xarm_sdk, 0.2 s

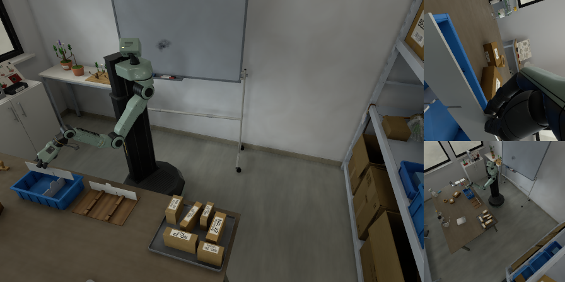R -24 -731 200, -55 -29 -79, 39 -92 7, 0, tips 19 47 149, 31 64 150, 8 66 150, -14 52 68. Base. Camera 1497 -1027 1334, -48 62 -62, 78 62 2
arm.set_servo_cartesian([-24.2, -730.9, 199.8, 175.2, 38.0, 19.9])
arm.set_gripper_position(0)
arm.move_thumb(18.7, 46.8, 149.0)
arm.move_index(31.1, 64.1, 150.4)
arm.move_middle(7.6, 65.8, 149.8)
arm.move_ring(-13.7, 51.8, 67.9)
base.move(0.0, 0.0, 0.0)

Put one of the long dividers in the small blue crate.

arm.set_servo_cartesian([-22.7, -732.5, 191.6, 175.2, 38.0, 18.9])
arm.move_thumb(20.2, 60.4, 144.7)
arm.move_index(29.2, 56.2, 147.5)
arm.move_middle(7.2, 60.6, 147.4)
arm.move_ring(-13.6, 51.9, 67.9)
